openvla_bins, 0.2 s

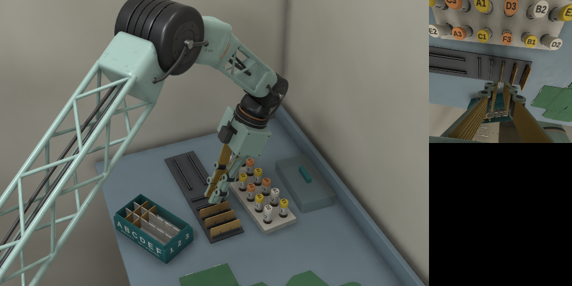R 1 137 1535, -37 82 44, 40 56 -72, 16. Base. Camera 1165, -3 -78 -63

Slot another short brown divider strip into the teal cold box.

128 131 130 128 128 128 23 128 128 128
